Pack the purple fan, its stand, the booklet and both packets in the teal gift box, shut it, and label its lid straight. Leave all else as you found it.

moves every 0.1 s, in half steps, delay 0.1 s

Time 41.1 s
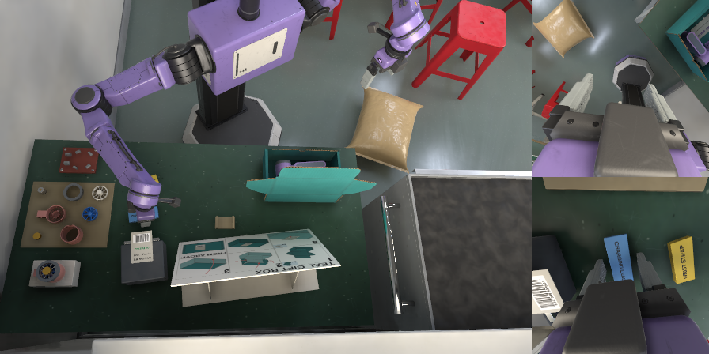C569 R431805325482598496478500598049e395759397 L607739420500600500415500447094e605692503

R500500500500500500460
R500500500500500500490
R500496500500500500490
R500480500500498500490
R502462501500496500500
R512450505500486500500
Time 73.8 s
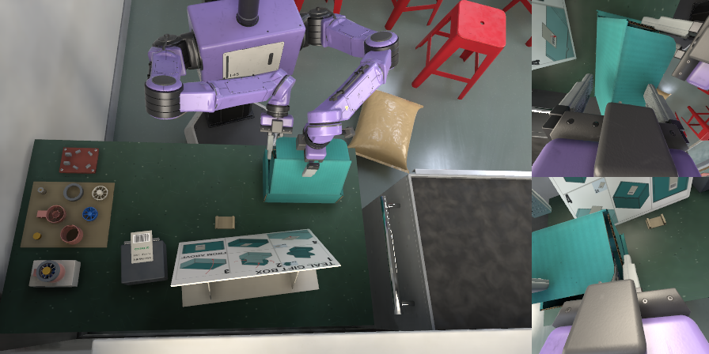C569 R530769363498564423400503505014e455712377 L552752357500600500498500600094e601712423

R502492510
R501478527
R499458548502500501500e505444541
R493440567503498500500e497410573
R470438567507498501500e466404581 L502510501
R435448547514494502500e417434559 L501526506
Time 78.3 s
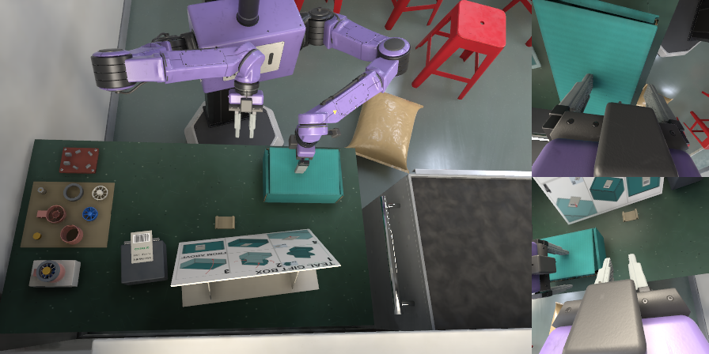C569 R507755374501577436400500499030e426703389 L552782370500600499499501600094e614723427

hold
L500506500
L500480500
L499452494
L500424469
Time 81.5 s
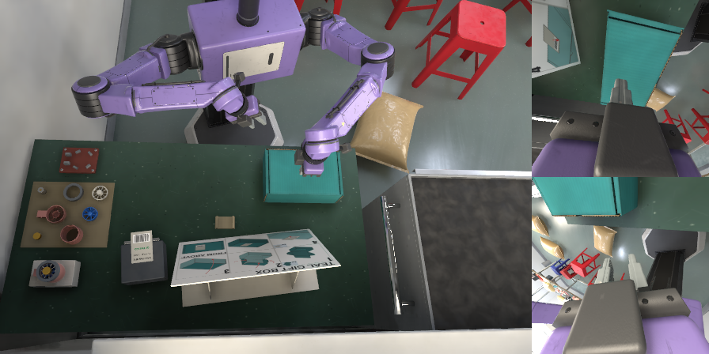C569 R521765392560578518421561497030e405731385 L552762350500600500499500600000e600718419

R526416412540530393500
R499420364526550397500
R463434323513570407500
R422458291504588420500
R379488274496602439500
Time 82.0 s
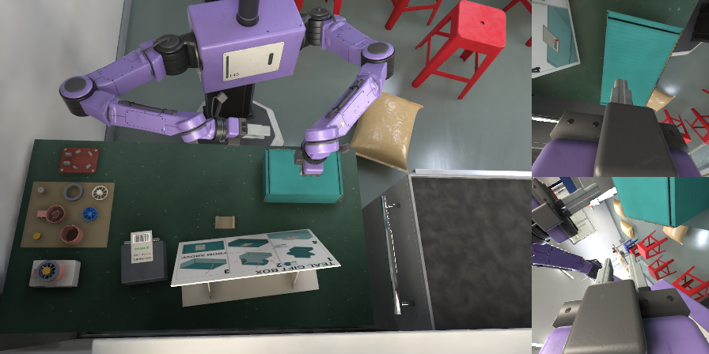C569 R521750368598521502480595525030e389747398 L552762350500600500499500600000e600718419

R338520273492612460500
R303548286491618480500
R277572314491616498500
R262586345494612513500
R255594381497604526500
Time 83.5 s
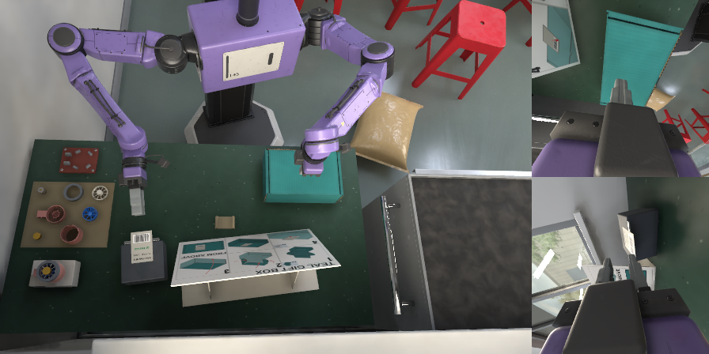C569 R433777318513521403497598521030e378742436 L552762350500600500499500600000e600718419

hold
hold
hold
hold
R500498503
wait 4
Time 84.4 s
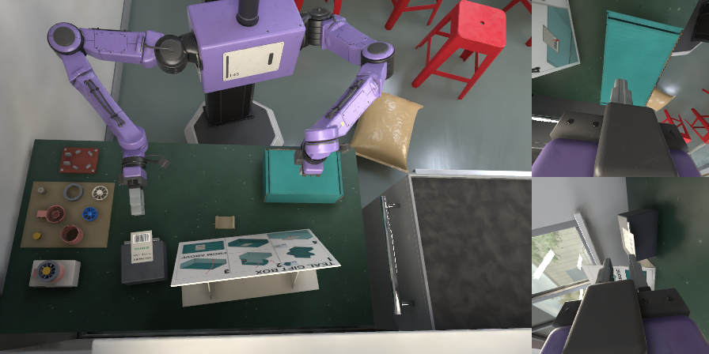C569 R433777318513521403497598521030e378741436 L552762350500600500499500600000e600718419

R502518488
R504536477
R506550461
R507552451
R507540448
R507528451
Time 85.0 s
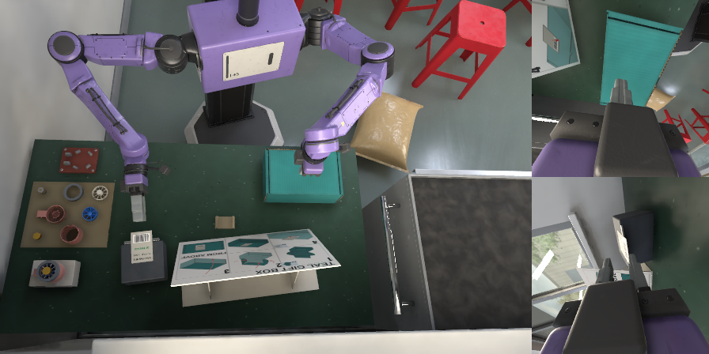C569 R433784312513521403497598521030e378746428 L552762350500600500499500600000e600718419

R507518457
R505510463
R503506474
R502502486500502500500
hold
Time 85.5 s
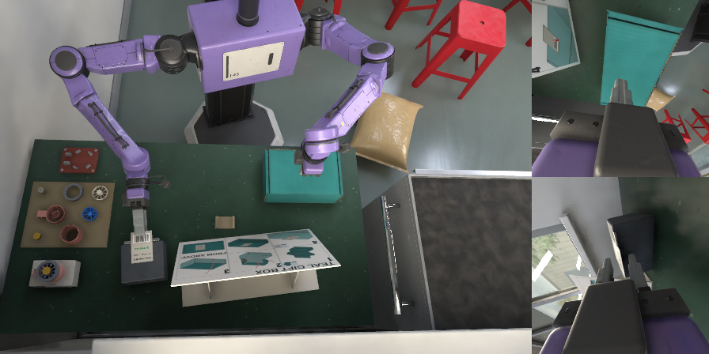C569 R434787304513521403497598521030e379748421 L552762350500600500499500600000e600718419

hold
hold
hold
R500500500500500500470
hold
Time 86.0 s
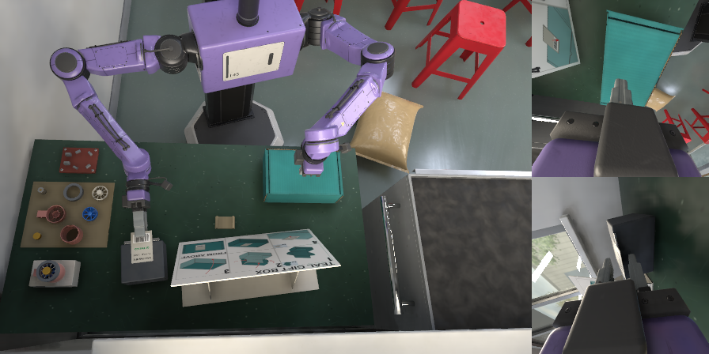C569 R434787304512521403498598521018e379749421 L552762350500600500499500600000e600718419

hold
hold
R500494500
R500476500
R500456500
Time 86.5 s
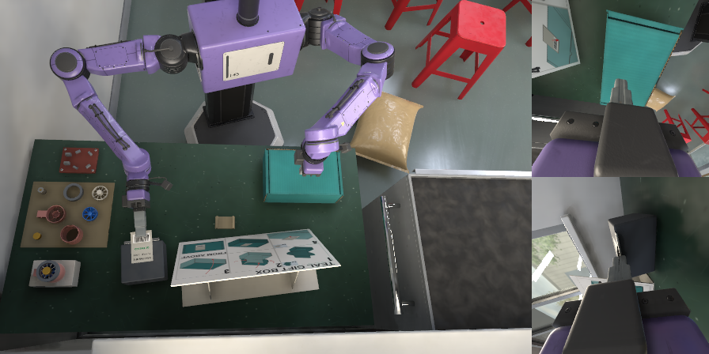C569 R434786304512521403497598521000e379748421 L552762350500600500499500600000e600718419

R500440500
R507434504
R521432509
R547430516
R578428526500502500500
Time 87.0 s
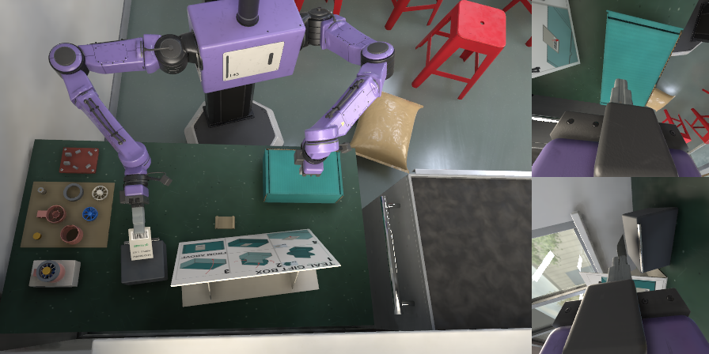C569 R437774305512521403498598521000e379747423 L552762350500600500499500600000e599718419

R608430536
R629436542
R638442547502502501500
R641446550
R640448554e556530386 Le500500500
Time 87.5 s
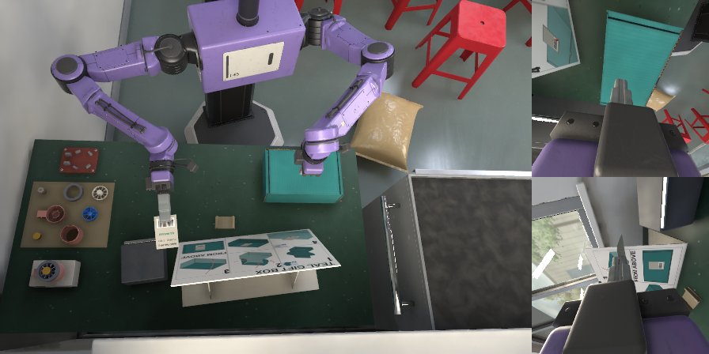C569 R460762312511521403497598521000e383750410 L552762350500600500499500600000e599718419

R640452557500502500500
R640456560
R641460563501504498500
R639464567
R639472574502504501500
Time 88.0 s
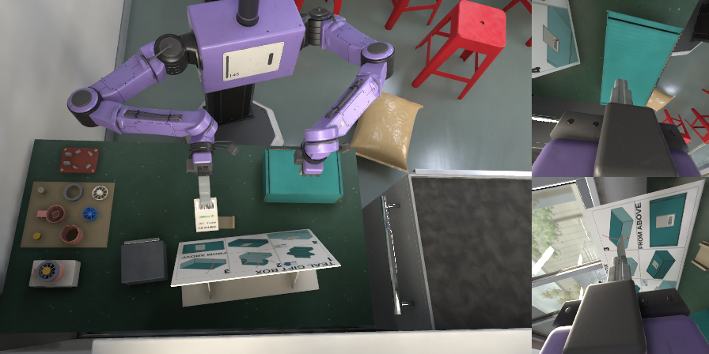C569 R487753323510522403498598522000e399755386 L552762350500600500499500600000e599718419

R635480582502504501500e646470397
R633490587502504501500e657454412
R629504592501506498500
R625518594
R622530594503506500500
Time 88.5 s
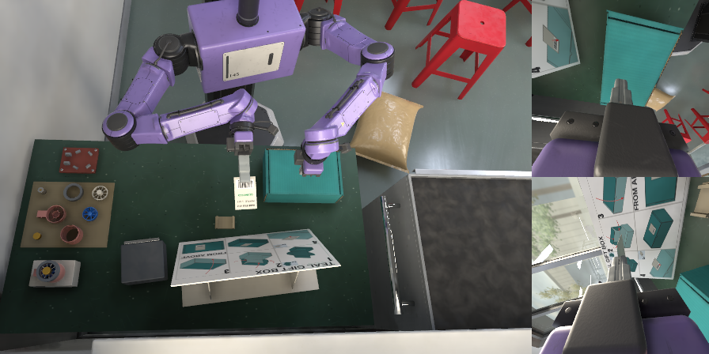C569 R513751340507522403498597522000e429745369 L552762350500600500499500600000e599718419

R622542591503506500500e675400493
R620552587503506500500e680400515
R620562582502506501500e681414533
R616568576502506501500e672436547
R613572571e663466555
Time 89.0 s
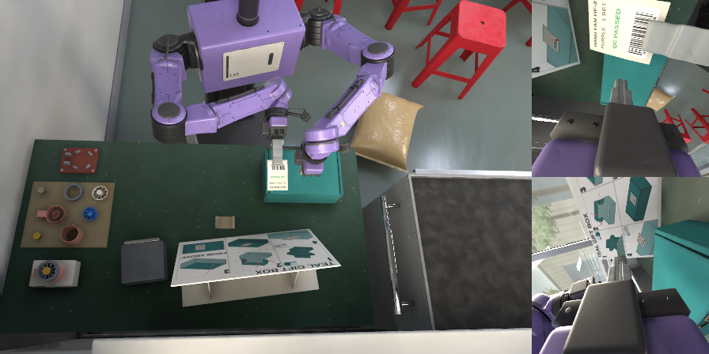C569 R537761356502523403499597523000e464727371 L552762350500600500499500600000e599718419

R601568561503502500500e637486554
R581558547e606500547
R557542532503500500500e570506532
Re537506518
R514512509
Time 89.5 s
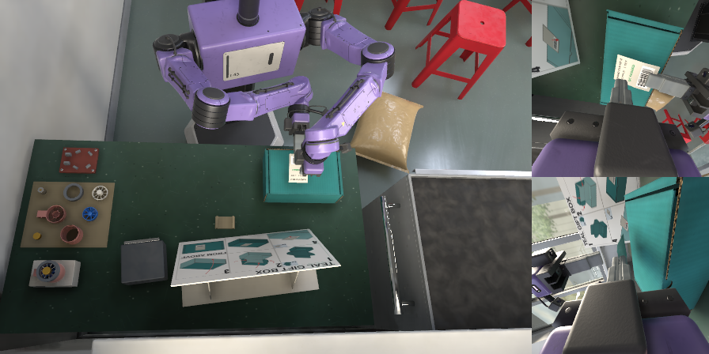C569 R552772365500523403499597523000e485725379 L553762350500600500499500600000e599718419

hold
R502502501
hold
R500502500
R500510500
R497520500 L500504500
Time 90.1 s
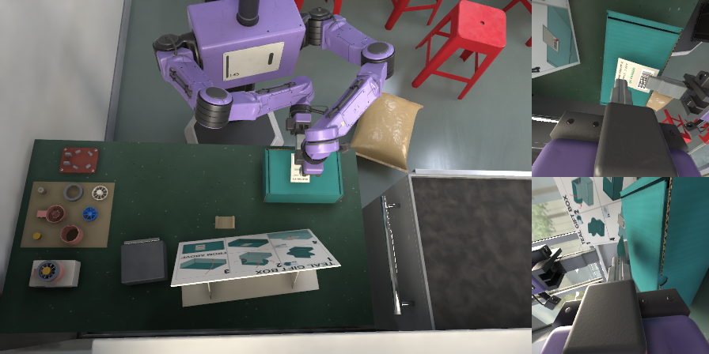C569 R552772365501524403499597524000e485726380 L552762350500600500499500600000e600718419

R497530500 L500522500
R497534500 L500546500
R499534502 L499568502
R499530502 L500578500e516536490
R499522502 L499572502e515536492
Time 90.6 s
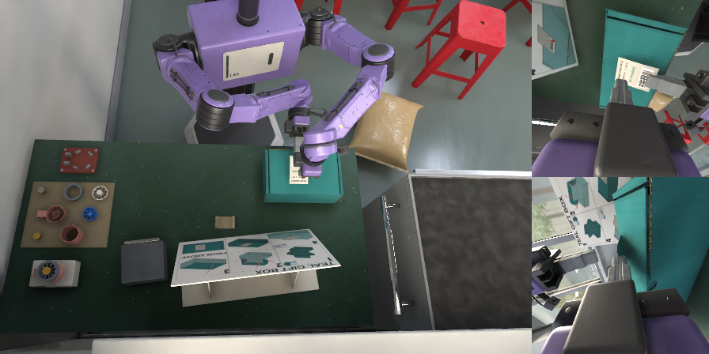C569 R552778365501524403499597524000e487729379 L552769350500600500499500600000e601721418

L499562502
L499550502500500500500
L499542502
L500536500
L500532500
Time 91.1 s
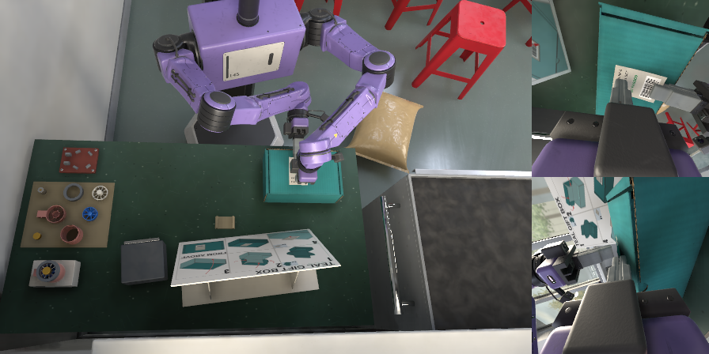C569 R552780365501524403499597524000e487730379 L552780350500600500499500600000e603726417

hold
hold
hold
L500504500
hold
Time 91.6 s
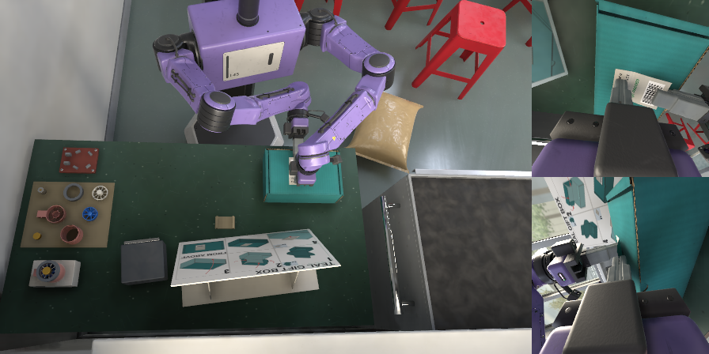C569 R552780365501524403499597524000e487730379 L552783350500600500499500600000e603727417

R500500500500502500510
R500500500500502500507
hold
R500500500500500500500
R500498503
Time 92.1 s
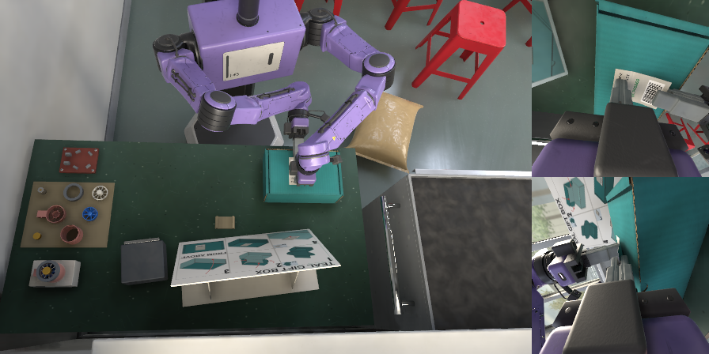C569 R552780365500524403500597524004e487730379 L552783350500600500499500600000e603727417

R500494518
R497490534
R490482546e515456528 L499496502
R476472548e507442532 L499488507
R451456534e481418529 L500486531
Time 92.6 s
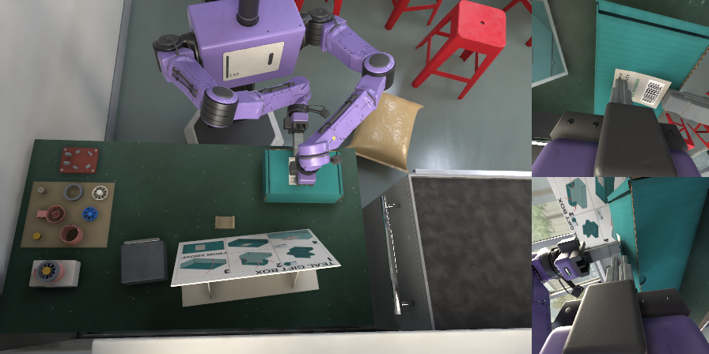C569 R551778371501524403500597524004e489725383 L552783350500600500499500600000e603727417

R424440520e449406520 L499490554
R403428507e421396517 L498504556
R392424501e403402513 L498516540
R392426498e393418510 L499518520
R399430496 L501510506
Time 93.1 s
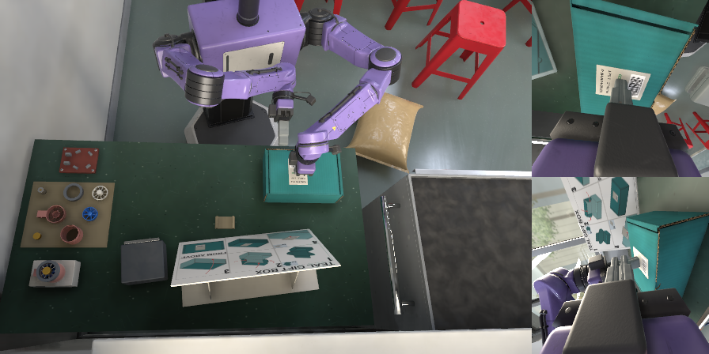C569 R534765374501524403500597524004e475707386 L552783358500600500499500600000e608725421

R419442497 L500496503
R439454498 L499486507
R463472500 L498486530e513494513
R482486500500502500540 L499490551
R493496499500502500540 L500506552
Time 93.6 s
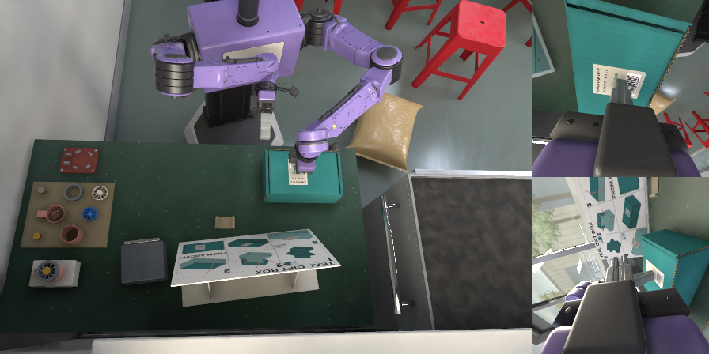C569 R522757373501524403500597524019e461701386 L552782361500600500499500600000e610725422

R497498500500500500540 L500516537
R500500500500500500515 L502518517
R498500499 L499508504
L499480502
L504450501
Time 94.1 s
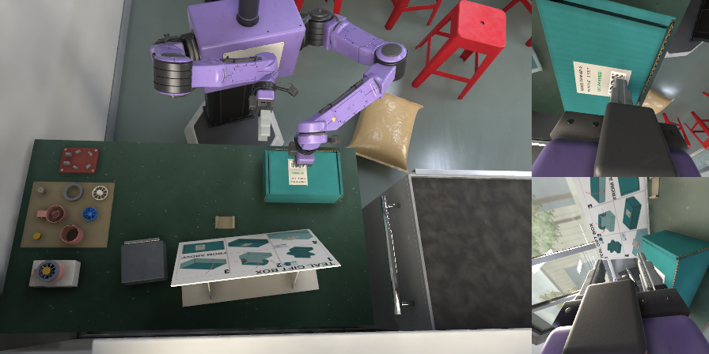C569 R522757373501524403500597524060e461701386 L552784366500600500499500600000e612725424

L527420502e506470521
L554402501e516468534
L582400501e528472544
L601404501502500501540e530476548
L607410500500500500540e530480548
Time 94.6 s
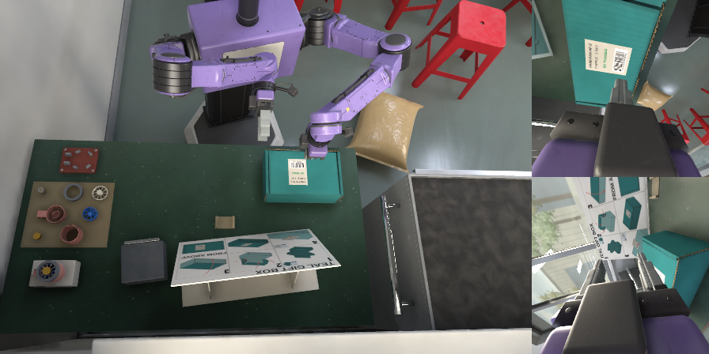C569 R522757373501524403500597524060e461701386 L562767366500600500499500600006e616719431

L604418501501500498540
L588432501501500498523
L567448501
L541468501
hold
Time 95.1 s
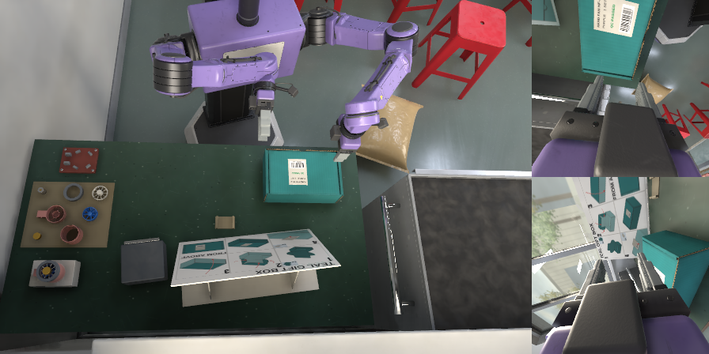C569 R522757373501524403500597524060e461701386 L578754366500600500499500600060e619716438

hold
hold
hold
hold
hold
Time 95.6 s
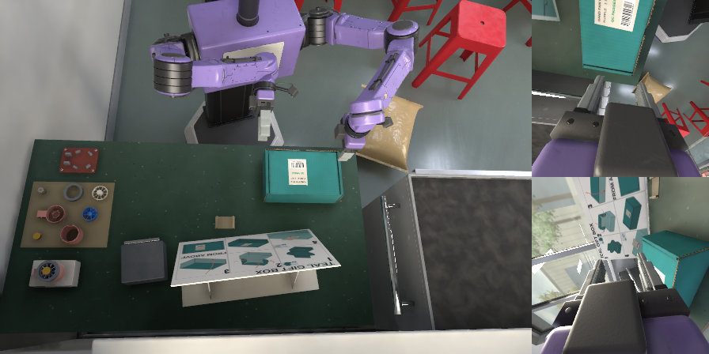C569 R522757373501524403500597524060e461701386 L579753366500600501499499600060e619716438

hold
hold
hold
hold
hold
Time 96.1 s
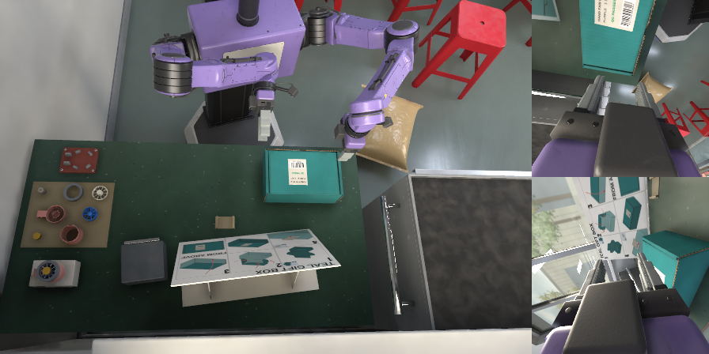C569 R522757373501524403500597524060e461701386 L579753366500600501499499600060e619715438

done
